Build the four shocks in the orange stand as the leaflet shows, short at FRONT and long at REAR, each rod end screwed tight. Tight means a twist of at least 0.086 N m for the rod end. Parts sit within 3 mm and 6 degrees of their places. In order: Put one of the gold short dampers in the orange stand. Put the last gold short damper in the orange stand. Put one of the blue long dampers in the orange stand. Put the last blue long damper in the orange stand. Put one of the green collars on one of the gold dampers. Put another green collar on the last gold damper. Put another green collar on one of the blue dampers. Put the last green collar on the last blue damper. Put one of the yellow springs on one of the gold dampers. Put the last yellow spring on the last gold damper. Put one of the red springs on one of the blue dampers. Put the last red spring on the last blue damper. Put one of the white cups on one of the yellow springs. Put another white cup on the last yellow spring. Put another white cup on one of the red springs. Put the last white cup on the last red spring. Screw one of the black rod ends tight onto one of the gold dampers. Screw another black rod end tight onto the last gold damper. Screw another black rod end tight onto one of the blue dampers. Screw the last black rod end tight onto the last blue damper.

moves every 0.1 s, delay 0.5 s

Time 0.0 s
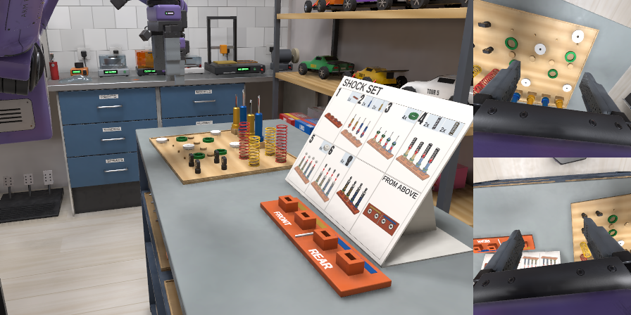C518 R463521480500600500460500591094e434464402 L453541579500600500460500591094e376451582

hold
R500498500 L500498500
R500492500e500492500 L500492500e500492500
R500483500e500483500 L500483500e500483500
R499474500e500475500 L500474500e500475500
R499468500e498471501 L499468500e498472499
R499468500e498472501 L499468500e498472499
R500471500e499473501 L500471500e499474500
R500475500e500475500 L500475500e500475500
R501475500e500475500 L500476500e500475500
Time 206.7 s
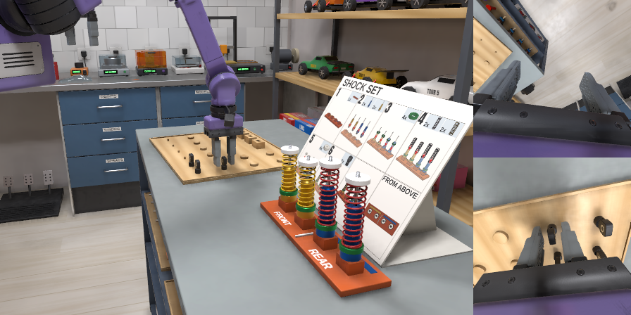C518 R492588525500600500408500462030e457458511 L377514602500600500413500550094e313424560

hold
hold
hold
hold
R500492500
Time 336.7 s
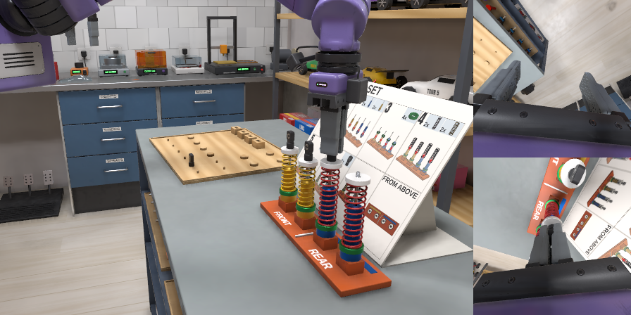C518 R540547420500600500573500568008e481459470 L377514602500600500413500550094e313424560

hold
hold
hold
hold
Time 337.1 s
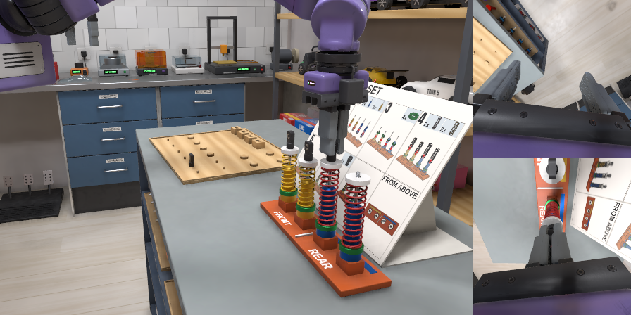C518 R540547420500600500591500541008e481460470 L377514602500600500413500550094e313424560

R500499500500500501524
hold
hold
hold
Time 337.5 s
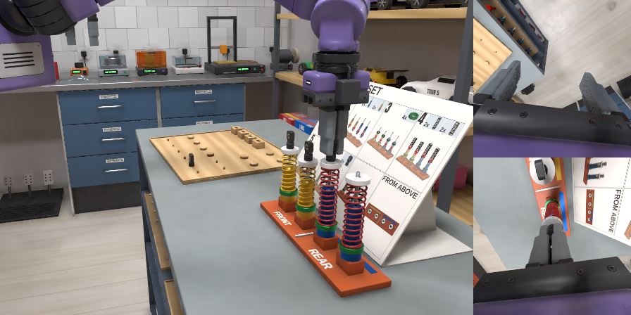C518 R540547420500600500595500531008e481460470 L377514602500600500413500550094e313424560

R500500500500496500500
R499500500500475500500e500500501
R499500500500451499500
R500500500500434499500
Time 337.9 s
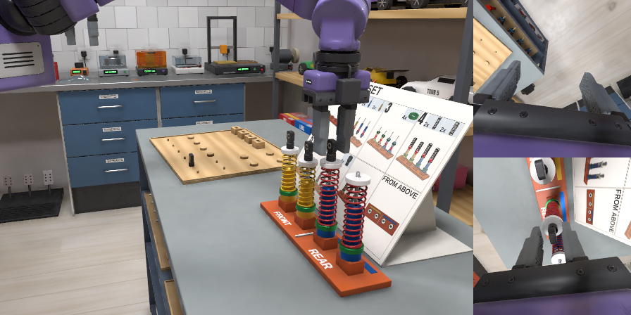C518 R540547420499600500595501531032e481460470 L377514602500600500413500550094e313424560

R500500500500427500500e498494495
R500500500500426500500
R500500500500425500500
R500500500500425500500e498494493
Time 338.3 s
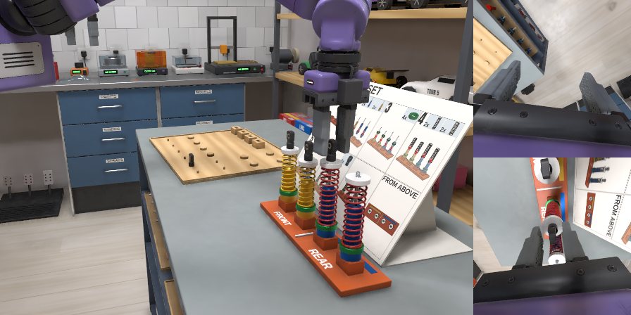C518 R540547420499600500585501553032e481460470 L377514602500600500413500550094e313424560

R499500500500425500500
R499500500500425500500
R500500500500425499500e497493491
R500499500500425499500
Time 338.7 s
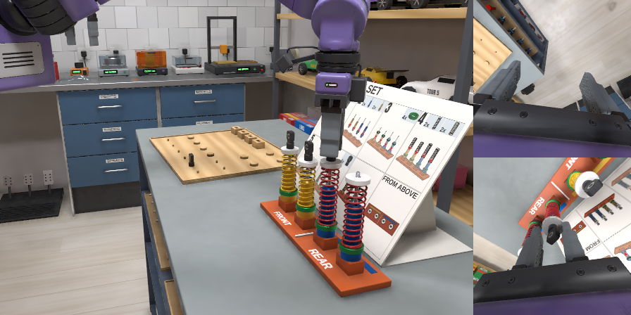C518 R540547420500600500513500599032e480457467 L377514602500600500413500550094e313424560

R500499500500425499500
R500499500500425500500e497492488
R500500500500429500500
R500500500499450500500
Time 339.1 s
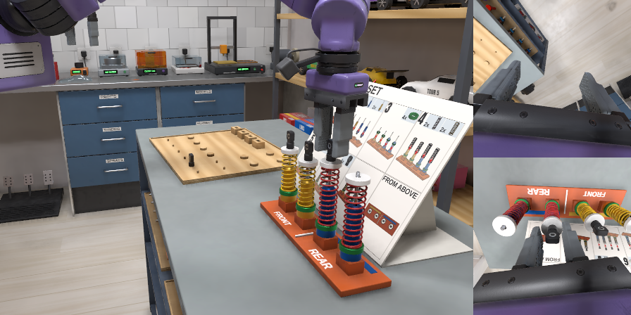C518 R540547420500600500431500572032e479455464 L377514602500600500413500550094e313425560

R500500500500474500468
hold
hold
hold
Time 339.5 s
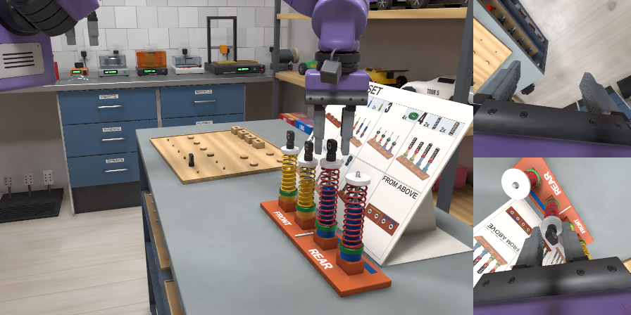C518 R540547420500600500400500491032e478452460 L377514602500600500413500550094e313424560

hold
hold
R499500500500525499500
R499500500499550500500
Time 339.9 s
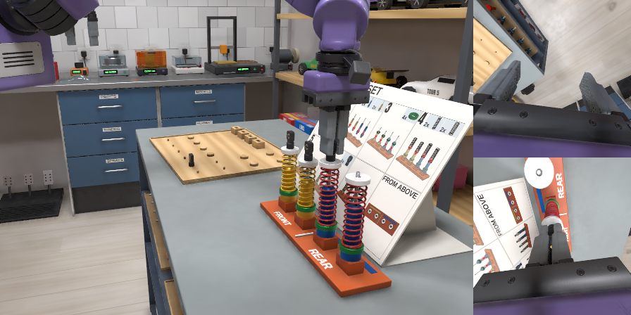C518 R540547420500600500405500469008e478452459 L377514602500600500413500550094e313424560

R500500500499569500500e504509516
R500500500500574500500
R500500500500575500500
R500500500500575500500
R500500500500575500500e504510512
R500500499500575501500
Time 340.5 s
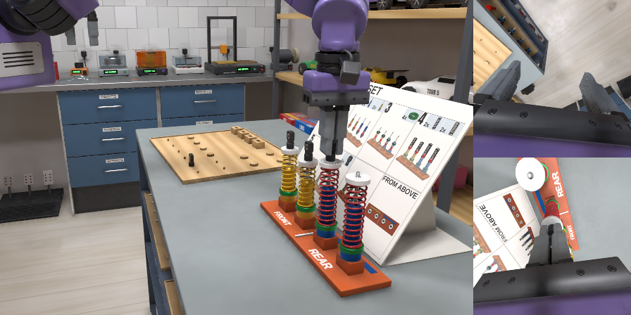C518 R540547420500600500400500503008e478453461 L377514602500600500413500550094e313424560

R500500499500575501500
R500500500499575501500e503508509
R499500500499575501500
R499500500499572500500
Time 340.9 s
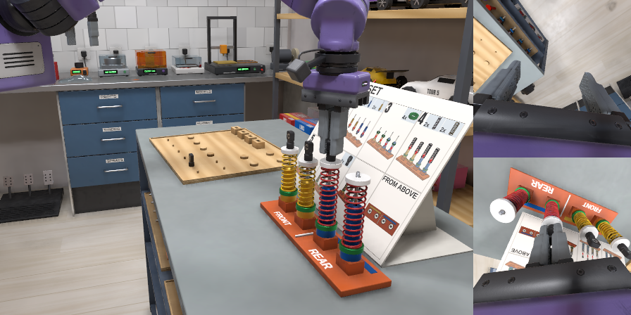C518 R540547420501600500440500580008e479455465 L377514602500600500413500550094e313424560

R499500499500558500500e501506506
R499500499500542500500
R499500499500530501500
R499500500500526501500
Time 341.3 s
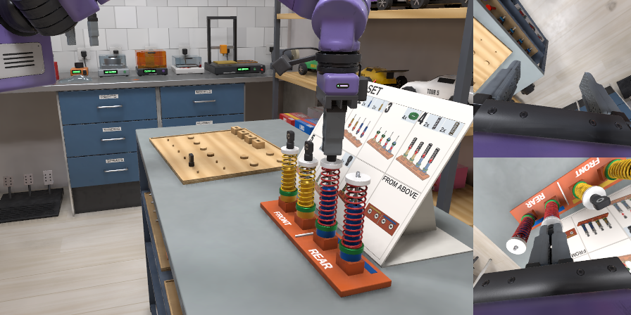C518 R540547420500600500525500597008e480458468 L377514602500600500413500550094e313424560

R499500500500525501500
R499500500500524500500
R499500500500516501500
hold
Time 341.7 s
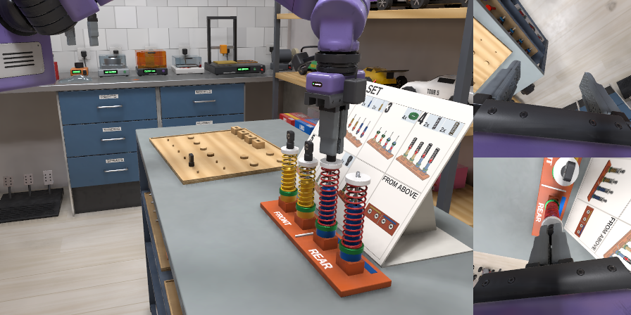C518 R540547420500600500580500561008e481460470 L377514602500600500413500550094e313425560

R500500500500502501500
hold
hold
R499500500500500500524
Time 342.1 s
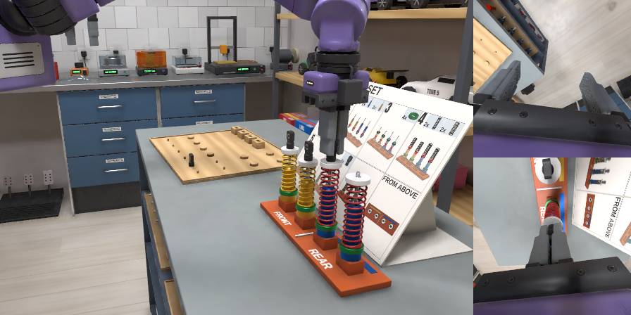C518 R540547420500600500594500535008e481460470 L377514602500600500413500550094e313425560

hold
hold
hold
R500499500500496500500
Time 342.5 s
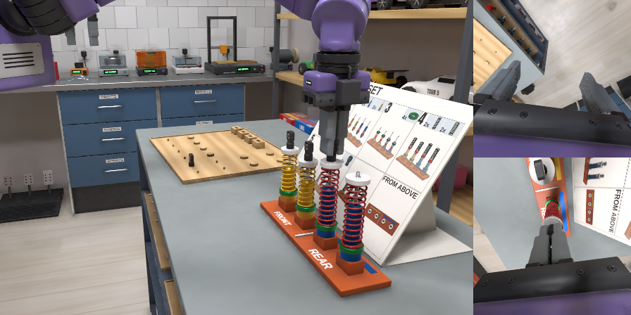C518 R540547420500600500595500531008e481460470 L377514602500600500413500550094e313425560

R500499500500475500500e500501501
R500500500500451500500
R500500500500433500500
R500500500500427500500
R500500499500426500500e498494495
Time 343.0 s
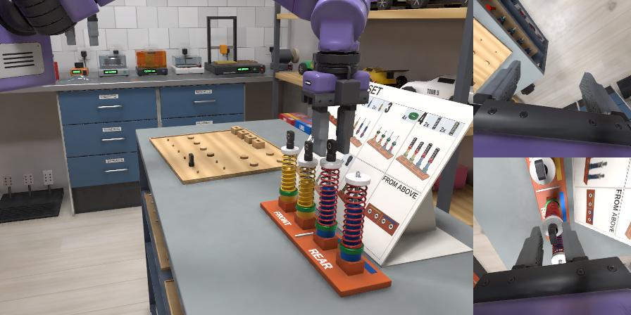C518 R540547420500600500595500531032e481460470 L377514602500600500413500550094e313425560

R499500500500425500500
R500500500500425500500
R500500501500425499500e497492493
R500500500500425499500
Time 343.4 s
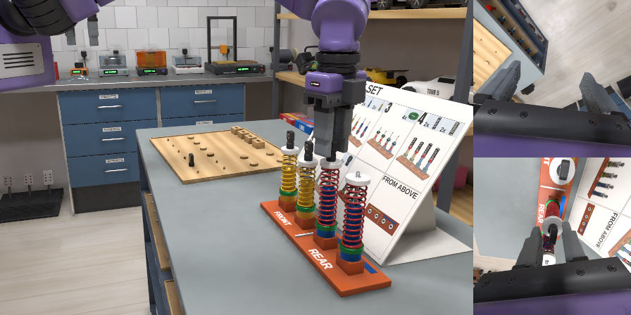C518 R540547420500600500564500577032e480459469 L377514602500600500413500550094e313425560

R499499500500425499500
R499499500499425500500e497492491
R500499500499425500500
R500500500500425500500e497494490
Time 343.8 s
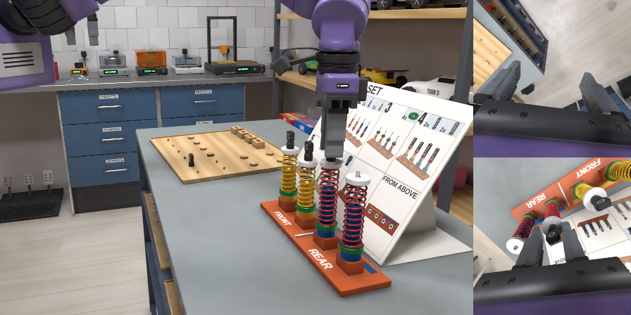C518 R540547420500600500480500598032e480456466 L377514602500600500413500550094e313424560

R500500500500429500500
R500500500500450500500
R500500500500474500468
hold
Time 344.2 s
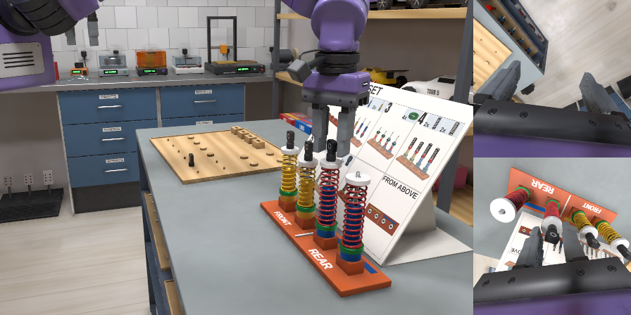C518 R540547420500600500411500545032e479454463 L377514602500600500413500550094e313424560

hold
hold
hold
hold
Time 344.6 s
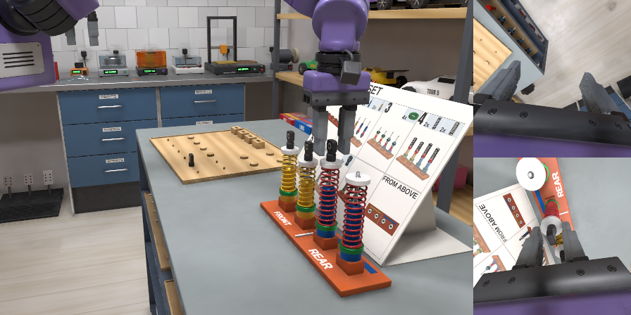C518 R540547420500600500404500472030e478452459 L377514602500600500413500550094e313424560

R500500500500525500500
R500500500500550500500
R500500500500569500500e503507514
R500500500500574500500
R500500500499575500500
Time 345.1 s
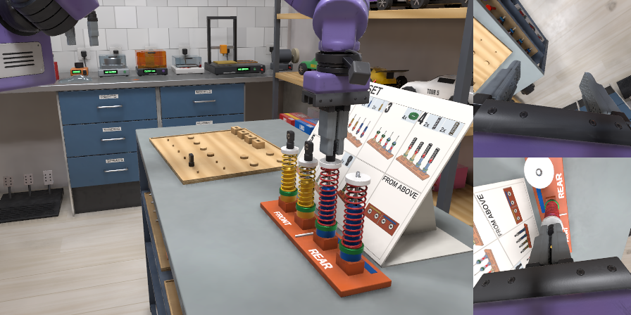C518 R540547420500600500405500469008e478452459 L377514602500600500413500550094e313424560

R500500500499575500500e503509513
R499500499500575500500
R499500499500575500500
R500500499500575500500e503509510
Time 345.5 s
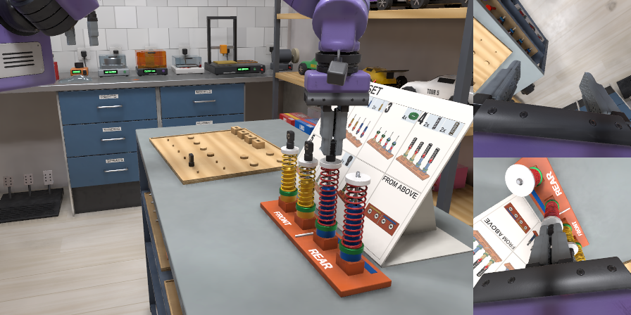C518 R540547420500600500403500525008e479454463 L377514602500600500413500550094e313424560

R500500500499574501500
R500500500499571501500
R499500500499565501500
R499500499500553500500e501505506
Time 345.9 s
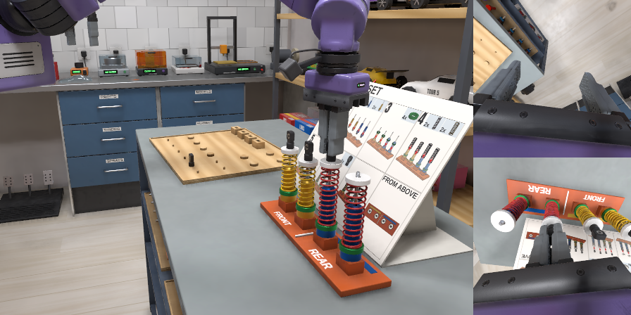C518 R540547420500600500459500591008e480456466 L377514602500600500413500550094e313425560

R499500499500541500500
R499500499500534500500
R499500500500530501500
R499500500500523501500
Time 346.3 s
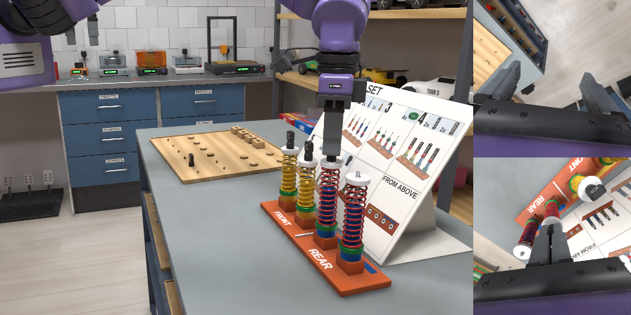C518 R540547420500600500544500590008e480459469 L377514602500600500413500550094e313425560

R499500500500516501500
R499500499500511500500
R499500499500510500500
R499500499500510501500
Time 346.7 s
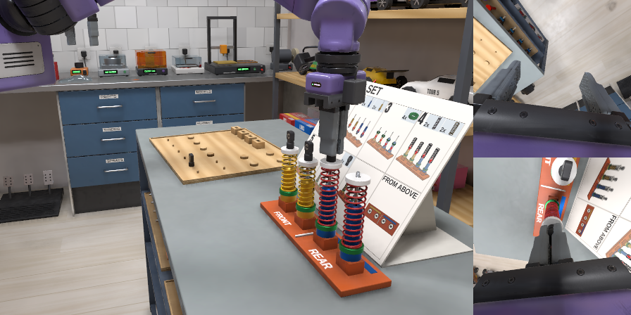C518 R540547420500600500582500557008e481460470 L377514602500600500413500550094e313424560

R500500500499509501500
R499500500499506501500
hold
R499500499500502500500
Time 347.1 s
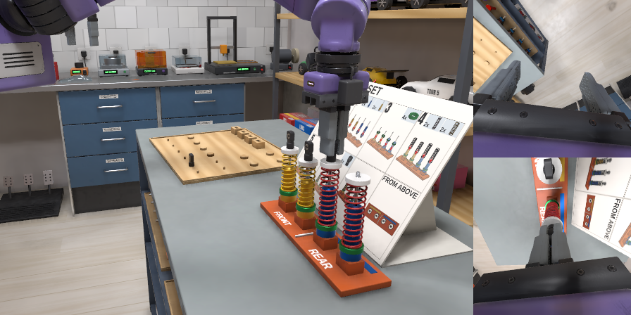C518 R540547420500600500591500540008e481460470 L377514602500600500413500550094e313424560

hold
hold
R499500500500501500522
hold
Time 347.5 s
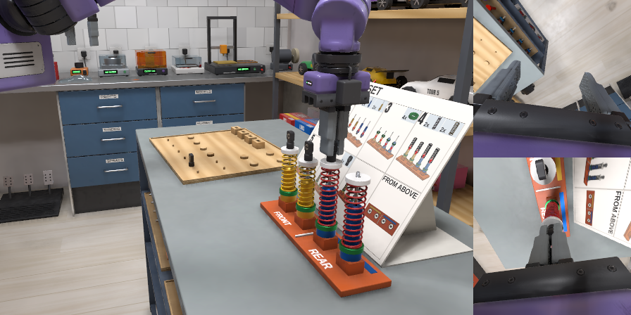C518 R540548420500600500595500532008e481460470 L377514602500600500413500550094e313424560

hold
R500499500
hold
hold
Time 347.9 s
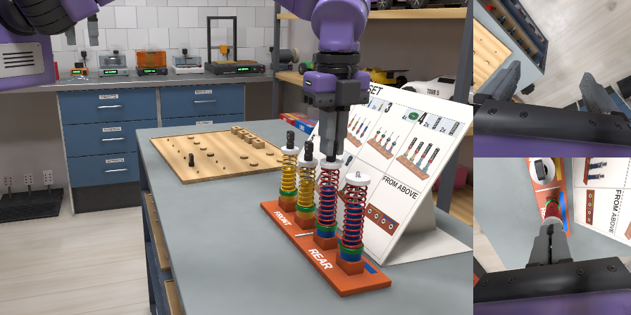C518 R540547420500600500595500531008e481460470 L377514603500600500413500550094e313424560

hold
R500490500
R500479500e497493504
R500464500
R499455500
R499456501
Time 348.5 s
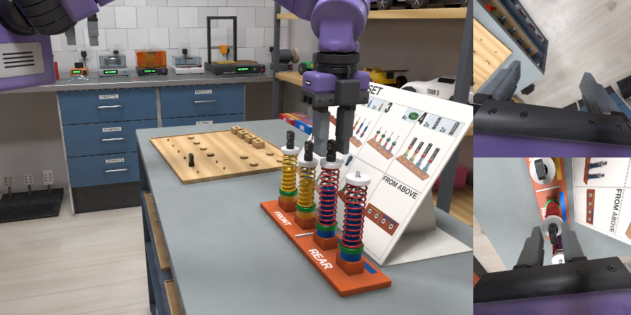C518 R540547420500600500595500530030e481460470 L377514602500600500413500550094e313424560

R499464500
R500479500
R501490499
hold
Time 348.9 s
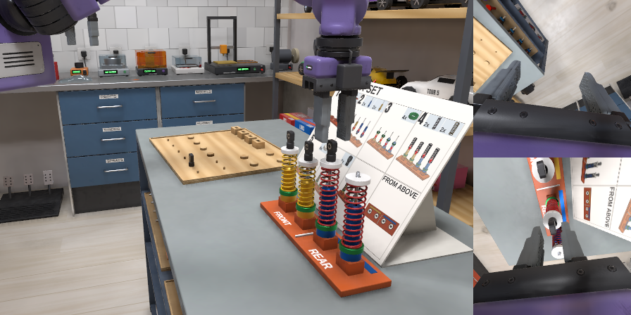C518 R540537420500600500595500530030e479456471 L377514602500600500413500550094e313424560

R500500500
hold
R499500501500499500500
R498501504500497501500
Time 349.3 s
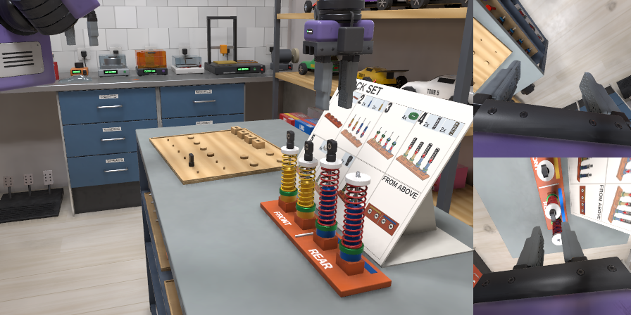C518 R540528420500600500595500530030e477452471 L377514602500600500413500550094e313424560

R494505511501492504500
R487511524503484508500
R479517539506473512500e494492505
R471519554509462515500e490486505
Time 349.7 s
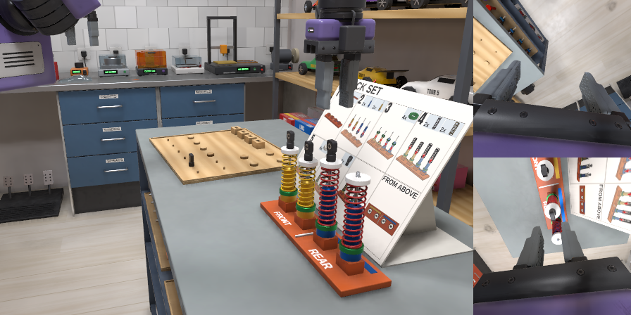C518 R540528420500600500595500531030e477452471 L377514602500600500413500550094e313424560

R463519567511452517500e487481505
R457516577513443517500e484479507
R454514586515437515500e481476507
R453512594517433512500e479474506
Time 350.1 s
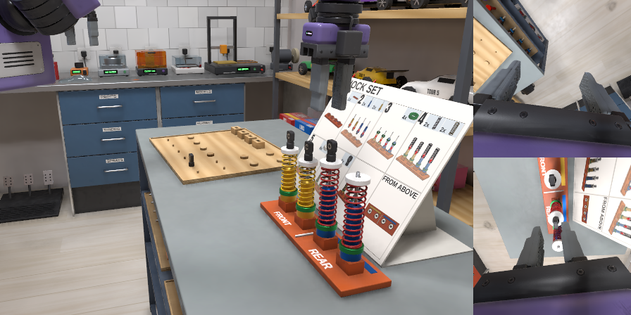C518 R536531427492600502589506546030e476451473 L377514602500600500413500550094e313424560

R452508600519430507500e476472503
R449503602520428502500e473471501
R446497602520427498500e470471499
R443490598520426494500e469472497
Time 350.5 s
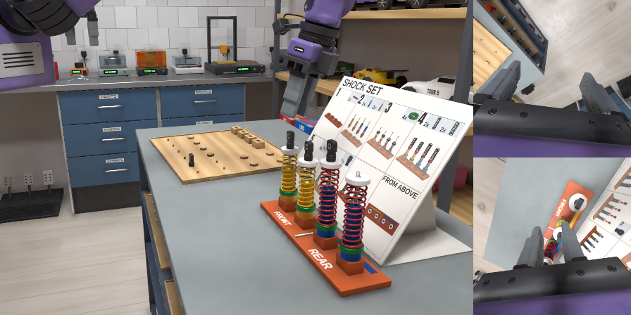C518 R523538452470595504542509590030e471444475 L377514602500600500413500550094e313425560

R442485592519427491500e468473495
R443481582518429489500e468475493
R444479571516434488500e470478492
R448479559514439488500e472481492
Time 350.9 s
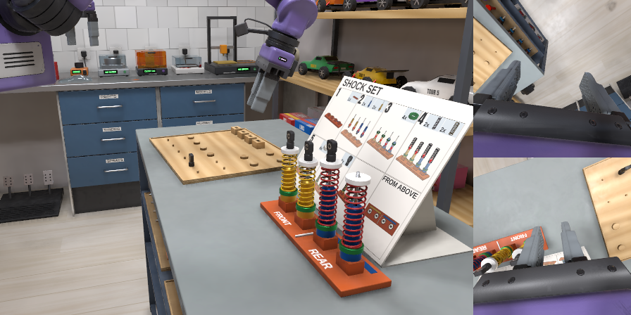C518 R506540486465594496460489591030e462434477 L377514602500600500413500550094e313424560

R453481548511447488500e475485492
R461485537509457490500e479488493
R470489526507468492500e485492494
R481493516505479495500
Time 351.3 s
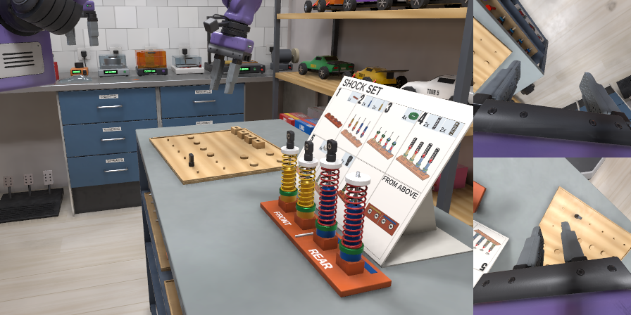C518 R486534515482598493405484527030e451425475 L377514603500600500413500550094e313424560

R490496508
hold
hold
hold
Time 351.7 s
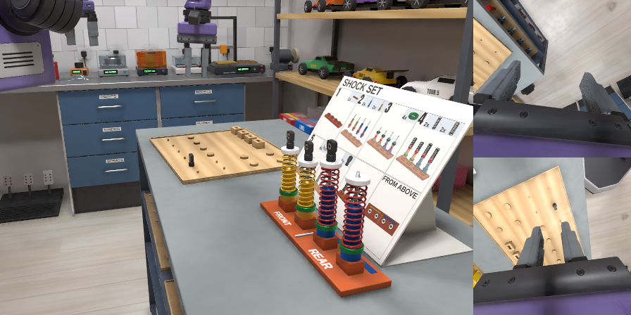C518 R472529529498600498404497471030e443421473 L377514602500600500413500550094e313424560

hold
R500510500
R500522500
R501538499
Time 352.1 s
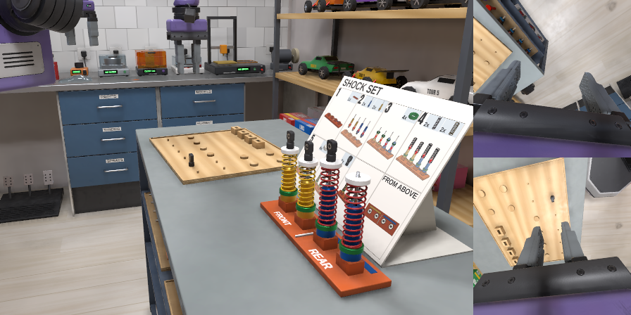C518 R469528532500600500408500462030e441420472 L377514602500600500413500550094e313424560

R501549500
R501555500
R500557500
R500557500
R499557500500500499500
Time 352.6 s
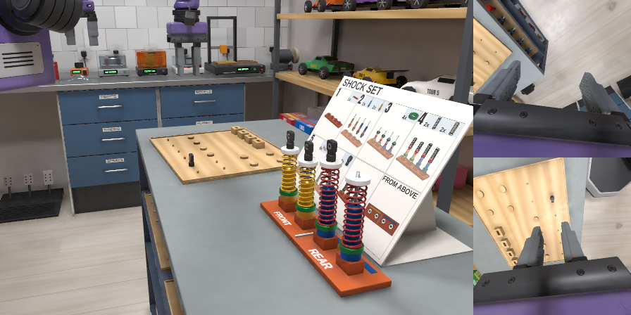C518 R469532532500600500408500462030e444422476 L377514602500600500413500550094e313424560

R499557500
R499556500
R500548500
R500538499
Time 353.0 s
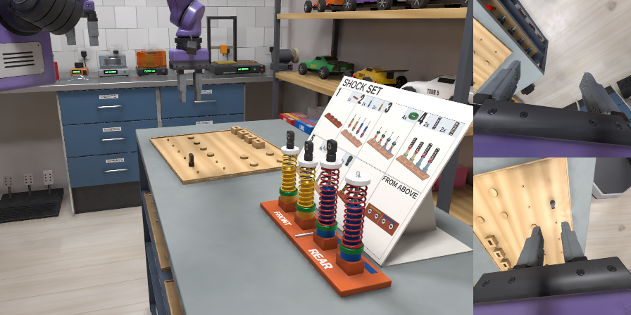C518 R470551532499600500408499462030e450430488 L377514602500600500413500550094e313424560

R500523500
hold
R500502500
hold
